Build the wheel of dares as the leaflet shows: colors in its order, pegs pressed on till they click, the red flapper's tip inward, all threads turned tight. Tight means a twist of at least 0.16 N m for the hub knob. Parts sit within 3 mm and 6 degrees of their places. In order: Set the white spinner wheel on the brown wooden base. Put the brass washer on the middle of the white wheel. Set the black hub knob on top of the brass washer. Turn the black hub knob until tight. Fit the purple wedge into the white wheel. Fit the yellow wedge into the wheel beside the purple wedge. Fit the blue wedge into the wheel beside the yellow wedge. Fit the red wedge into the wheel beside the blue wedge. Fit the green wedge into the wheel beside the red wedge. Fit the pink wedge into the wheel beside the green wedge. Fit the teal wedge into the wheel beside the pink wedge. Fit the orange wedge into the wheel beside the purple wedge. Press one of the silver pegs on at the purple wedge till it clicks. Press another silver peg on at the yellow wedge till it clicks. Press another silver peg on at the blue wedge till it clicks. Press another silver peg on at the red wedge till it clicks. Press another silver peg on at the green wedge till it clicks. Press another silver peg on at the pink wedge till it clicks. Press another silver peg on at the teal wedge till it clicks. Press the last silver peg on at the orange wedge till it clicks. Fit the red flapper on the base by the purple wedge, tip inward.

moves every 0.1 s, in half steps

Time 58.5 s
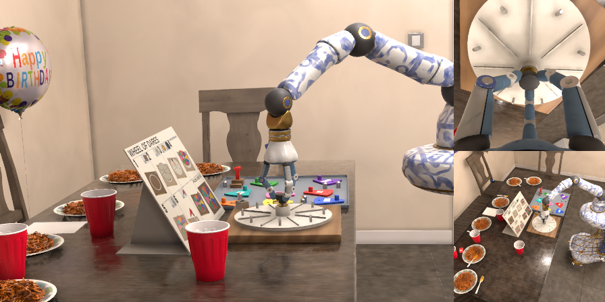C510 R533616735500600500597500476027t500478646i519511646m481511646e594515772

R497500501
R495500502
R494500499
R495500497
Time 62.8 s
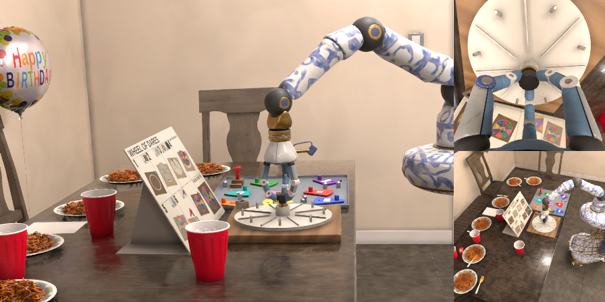C510 R533616735500600500466500406027t500478646i519510646m481511646e598511760

R502502501500606500500
R502502501500606500500
R502504501501606498500
R502504501501606498500
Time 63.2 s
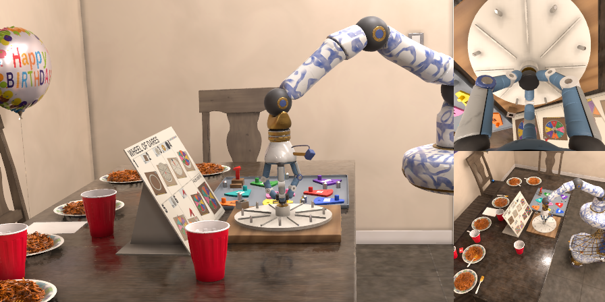C510 R533616735500600500406500466027t500478646i519510646m481511646e600511754

R502502501500604500500
R504502502502604501500
R504504502502606501500
R502504501501606498500
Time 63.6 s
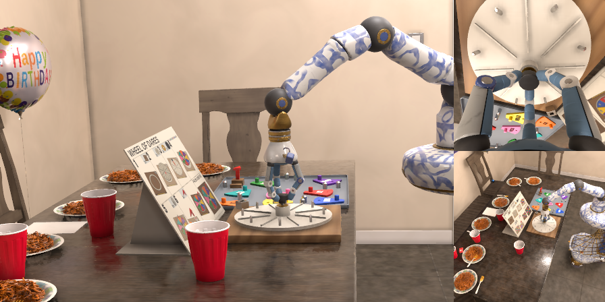C510 R533616735500600500409500541027t500478646i519510646m482511646e602511749

R502502501501606498500
R503502499500606500500
R503504499502604501500
R503504499500604500500
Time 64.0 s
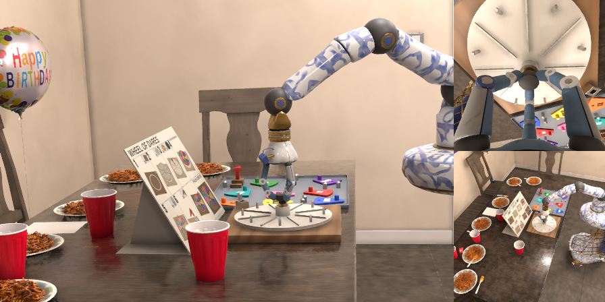C510 R533616735500600500464500593027t500477646i519510646m482511646e603513744

R503504499500606500500
R503504499501606498500
R503504499501602498500
R503504499501584498500e508514473
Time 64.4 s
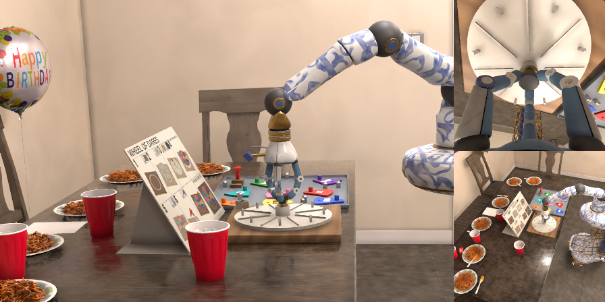C510 R533616735500600500538500592027t500477646i519510646m482511646e605515739

R501502498500560500500
R501502498502532501500
hold
hold
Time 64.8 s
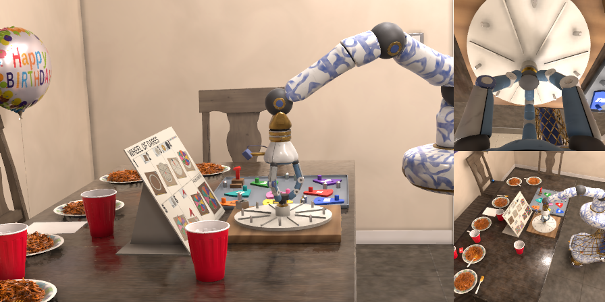C510 R533616735499600501556500583027t500478646i519510646m482511646e606516736

Rt500523488i473482481m526482482
Rt500508497i490493496m510493496
R500504500499500497500t500499500i500500501m500500501
Rt500499500i501500500m499501500
Rt500499500i501501500m499501500
R501504498t500498499i501501499m499501499
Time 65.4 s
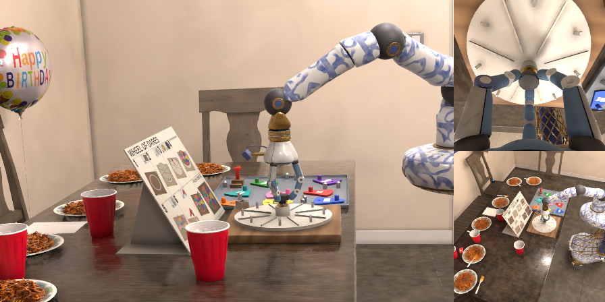C510 R533616735501600500556499583032t500475646i521512647m480513646e606516736

Rt500495500i505503500m495502500
Rt500493500i507504500m493503500
Rt500496500m495502500
Rt500499500i502502500
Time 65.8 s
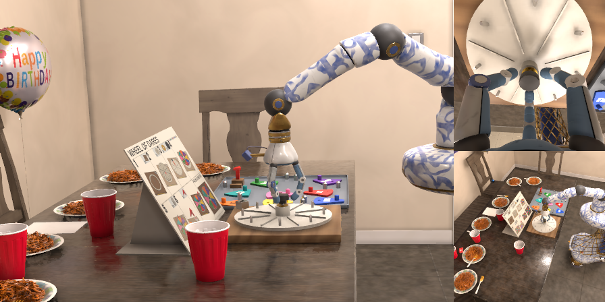C510 R533616735501600500556499583045t500469646i527515647m474515646e606516736

hold
hold
R500498500500496500500
R500498500500478500500
R500498500500456500500
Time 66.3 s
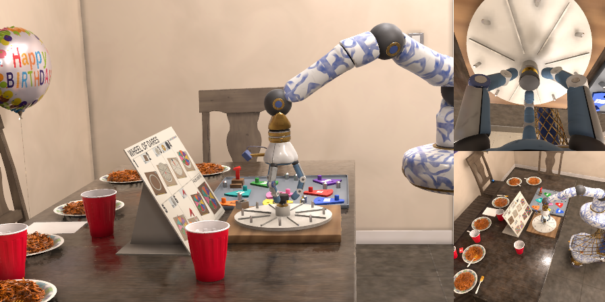C510 R533616735501600500550499586045t500469646i527516647m474515646e606516736

R499498502499428502500
R499500502499406502500
R502500501500396500500
R502500501500396500500
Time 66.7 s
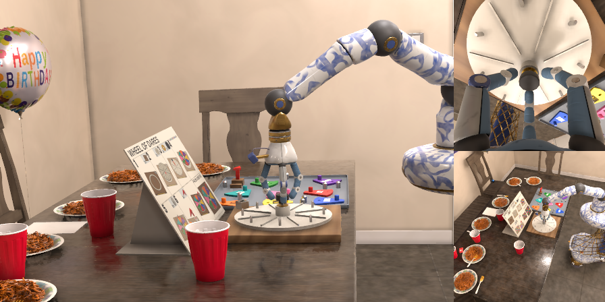C510 R533616735500600501490499599045t500469646i527516647m473515646e604514741

R500498500500396500500
R500498500498396499500
R500498500498394499500
R499500502500394500500
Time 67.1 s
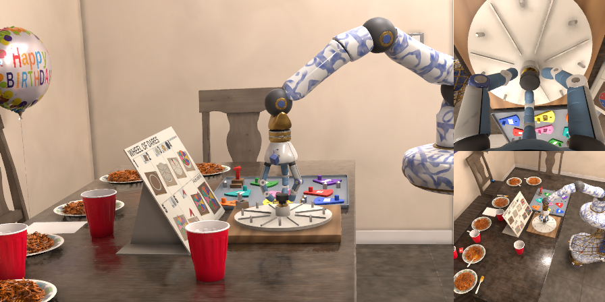C510 R533616735500600500423500563045t500469646i527516647m473515646e603512746

R500500500500396500500
R500498500500396500500
R500498500498396499500
R500500500498396499500
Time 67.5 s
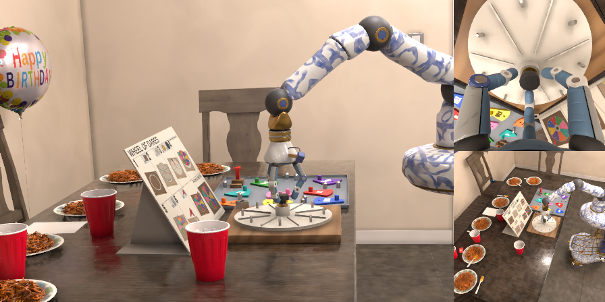C510 R533616735500600500400500491045t500469646i527516647m473515646e601511752

R500500500500396500500
R500498500500396500500
R500498500500396500500
R500500500500396500500
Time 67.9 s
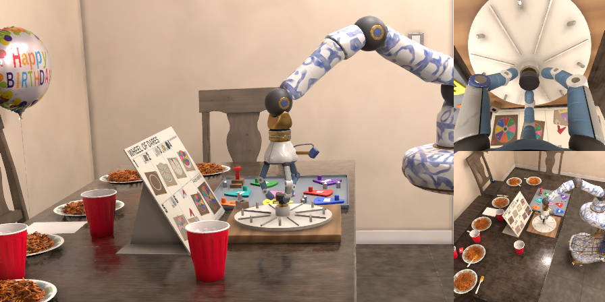C510 R533616735500600500435500424045t500469646i527516647m473515646e599511758

R502500501500394500500
R502500501500394500500
R499500502500396500500
R500500500500396500500e493506519
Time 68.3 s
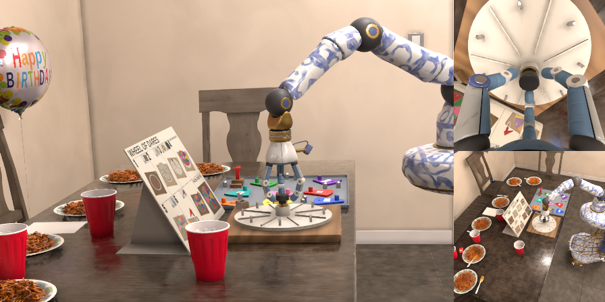C510 R533616735500600501507501400045t500469646i527516647m473515646e597512763

R500500500500394500500
R500498500500394500500
R499498502500396500500
R500500500498398499500
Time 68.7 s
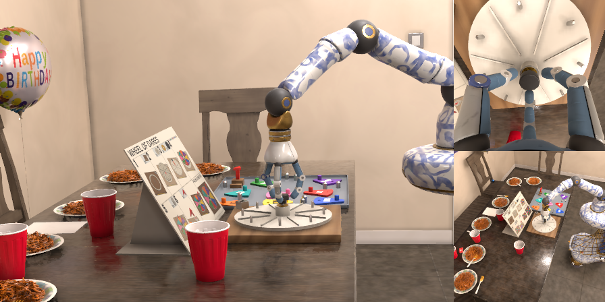C510 R533616735500600501569500427045t500469646i527516647m473515646e595513768

R501500498500416500500
R500500500500440500500
R502500501500468500500
hold
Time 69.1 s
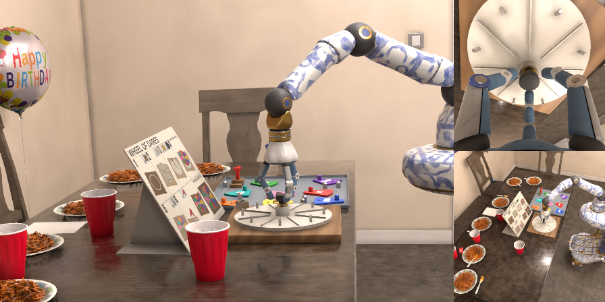C510 R533616735500600500597500476045t500469646i527516647m473515646e594515771

hold
hold
Rt500504500i495497500m504498500
Rt500510500i490494500m509495500
